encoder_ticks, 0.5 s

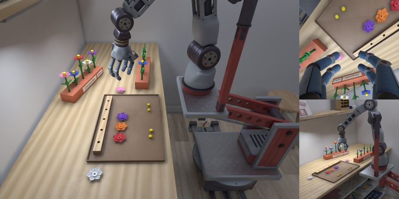R joints -16 6 127 -9 43 -29, 697 88 178, 9 -9 -99, 62 79 -1, 46, tips 18 -30 147, 18 31 147, -18 31 147, -18 -31 147. Torso joints 358. Base. Camera 576 927 658, -1 -80 -60, -100 1 1
1862,2122,3488,1945,2543,1716,46,18,-30,147,18,31,147,-18,31,147,-18,-31,147,358,0,0,2048

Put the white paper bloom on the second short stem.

1717,2247,3363,1977,2578,1982,46,18,-30,147,18,31,147,-18,30,146,-18,-31,147,358,0,0,2048
